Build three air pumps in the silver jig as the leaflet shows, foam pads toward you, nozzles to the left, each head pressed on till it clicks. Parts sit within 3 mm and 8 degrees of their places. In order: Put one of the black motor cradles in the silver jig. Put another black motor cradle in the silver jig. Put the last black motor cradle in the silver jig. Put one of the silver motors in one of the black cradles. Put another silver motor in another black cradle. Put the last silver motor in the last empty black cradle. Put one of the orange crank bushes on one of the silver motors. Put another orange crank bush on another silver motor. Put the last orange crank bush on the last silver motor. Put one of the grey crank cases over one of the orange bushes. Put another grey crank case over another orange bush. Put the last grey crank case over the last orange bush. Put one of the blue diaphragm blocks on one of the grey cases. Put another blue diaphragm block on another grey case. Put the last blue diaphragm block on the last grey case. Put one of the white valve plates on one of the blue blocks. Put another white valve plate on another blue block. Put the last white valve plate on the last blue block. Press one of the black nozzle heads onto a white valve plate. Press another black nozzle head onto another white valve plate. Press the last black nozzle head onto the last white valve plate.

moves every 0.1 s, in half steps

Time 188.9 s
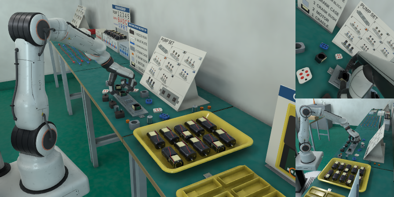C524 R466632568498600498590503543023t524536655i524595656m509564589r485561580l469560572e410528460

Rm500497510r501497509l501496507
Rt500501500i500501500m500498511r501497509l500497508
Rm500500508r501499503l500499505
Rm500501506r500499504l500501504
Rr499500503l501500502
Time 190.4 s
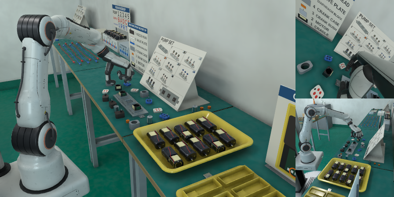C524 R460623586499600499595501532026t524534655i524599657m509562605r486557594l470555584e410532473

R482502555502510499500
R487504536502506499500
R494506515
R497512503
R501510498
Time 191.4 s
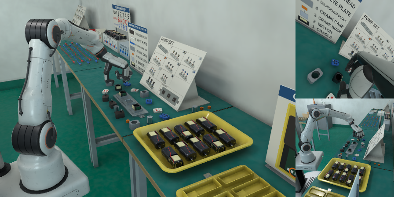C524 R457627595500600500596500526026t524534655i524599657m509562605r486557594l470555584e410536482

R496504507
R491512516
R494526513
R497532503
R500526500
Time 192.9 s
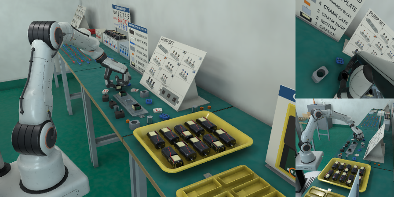C524 R456634598500600500596500526017t524539655i525593657m509562605r486557594l470555584e411539486

Rt500507497i501492496m500500495r500500496l500500497
Rt501512495i502489494l501500496
Rm500500495r500500496l501501496
Rt502513496i502488496m500500496r500500496l501501496
Rm500500496r500500496
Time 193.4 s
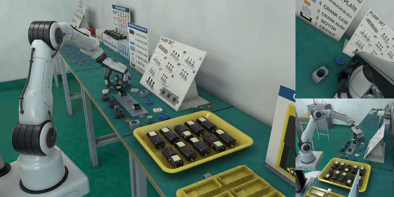C524 R456634598500600500596500526015t525540654i525592656m509562598r486557587l470557578e410539486

Rm500500496r500501496l500501497
Rt501512496m500500496r500501496l500501497
R501494498m500500496r500501496l500501497
R501478496500502500500m500500496r499501497l500501497
R502458492500506500500
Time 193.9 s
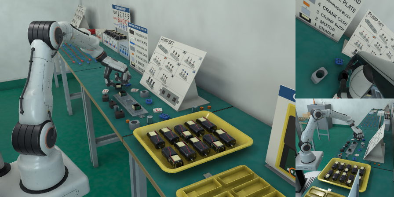C524 R456631597500600500597500525015t525540654i525592656m509562591r486558582l469558574e410538486

R506452479500516500500m500501497r499502498l500501498
R510456465500526500500
R514468458500532500500
R515478456500534500500m500501500r500502499
R515486456498536499500
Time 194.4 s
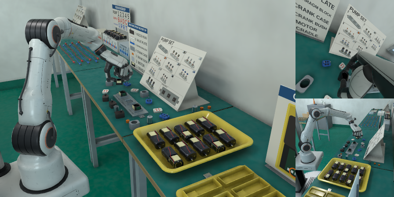C524 R459623588500600502600500499016t525540654i525592656m509563589r486560580l469559572e410537482

R515488454498536499500
R515490454498536501500
R515490454498534501500
R515492454498534501500
R516496453498536499500
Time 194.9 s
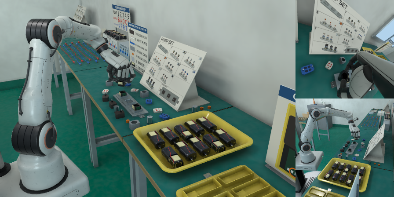C524 R464620576499600502594501466016t525540654i525592656m509564589r486561580l469559572e411536482

R516496453498536499500
R515498454498534501500
R518498453498536501500
R518500453498536501500
R516502453498536501500
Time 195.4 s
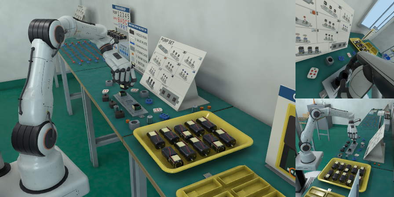C524 R468620564499600502578502437016t525540654i525592656m509564589r486561580l469559572e414536481

R516506453498536501500
R515508454498534501500
R517510455498534501500
R515512454498536501500
R515514456496534501500
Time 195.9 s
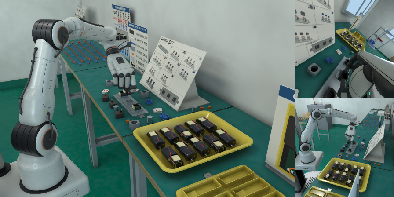C524 R472623552499600502552502415016t525540654i525592656m509564589r486561580l469559572e417537481

R513512464498528501500
R510510474498520499500
R504512485498510499500
R500514494
R501512498
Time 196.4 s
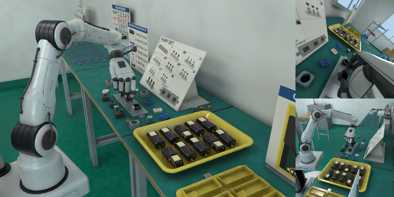C524 R474627548499600501542501409016t525540654i525592656m509564589r486561580l469559572e419538482

R501506498
hold
hold
R502500501t502512496
R504502501
R502504501
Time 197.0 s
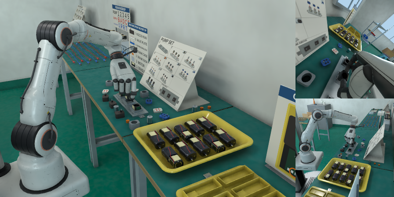C524 R474628548499600501542501409016t525540654i525592656m509564589r486561580l469559572e420538483

R501506498
R501510498
R501512498
R499508498
hold
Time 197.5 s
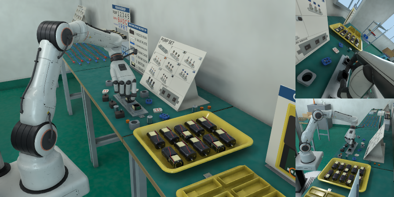C524 R474630549499600501542501409016t525540654i525592656m509564589r486561580l469559572e420539483

hold
R499508498
R499512498
R501512498
hold
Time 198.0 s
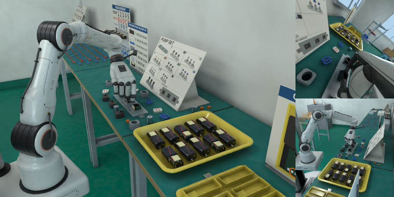C524 R474632548499600501542501409016t525540654i525592656m509564589r486561580l469559572e420539484

hold
Rt501506499i501494498
Rt499500500i500499500
Rt500499500i500501500
Rt500498500i500501500
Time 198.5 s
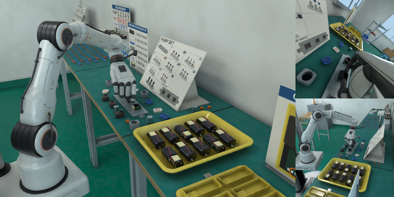C524 R474632549499600501542501409019t524539654i525593656m509564589r486561580l469559572e420539484

Rt501498500i500502500
Rt500497500i500502500
Rt500496500i500504500
Rt499498500i499503500m500499504r500499502l500499502
Rm500498509r500496505l501496504
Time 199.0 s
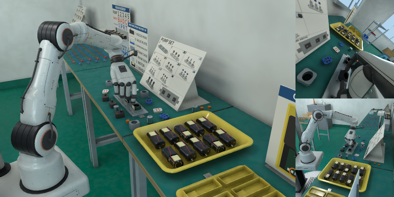C524 R474632549499600501542501409024t524535654i524598656m509563592r486560581l469558573e420539484

Rm500498510r500498508l501497507
Rt500500501m500500509r500499505l501499504
Ri500501500m500500507r500500503l501500503
Rr500500503l501500502
Rl500500502
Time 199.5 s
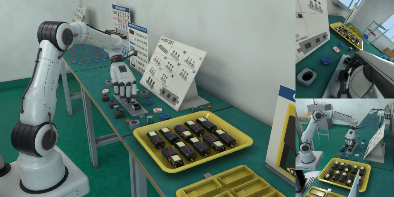C524 R474632549499600501542501409024t524535655i524598656m509562604r486558588l470556580e420539484

Rm500500501r500500503l500500502
Rt500506500i500495500r500499504l500500504
Rl501500504
Ri501495500
Rt500497500i500499500r500500501
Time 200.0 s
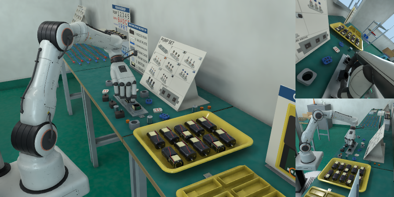C524 R474632549499600501542501409017t524539655i524594657m509561605r486557593l470556585e420539484

Rt501501498i501496498m500500499r500500499l500500499
Rt501508496i502491496m500500496r500500496l500500496
Rt501512496i502488495m500500495l501500496
Rm500500495r500500496l501501496
Rt501512497i502488496m500500495r500500496l501501496
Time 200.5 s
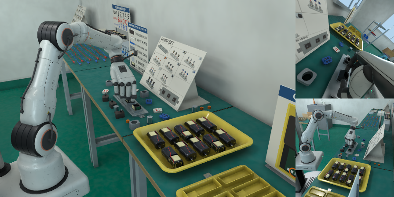C524 R474632549499600501542501409015t524540654i525592655m509562599r486557589l470556580e420539484

Rm500500496r500500496
Rm500500496r500501496l500501497
Rt501512496m500500496r500501496l500501497
Rm500500496r500501496l500501497
R499494498m500501496r499501497l500501497
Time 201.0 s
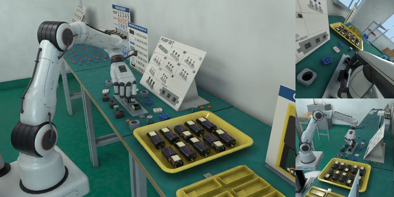C524 R474632549499600501542501409015t524540654i525592656m509562592r486558582l470558575e420539484

R499488498
R501484498i502487495m500502498r499502498l500501498
R501484498
R501486498498500506500
R501492498494500513500m500500499r500502499
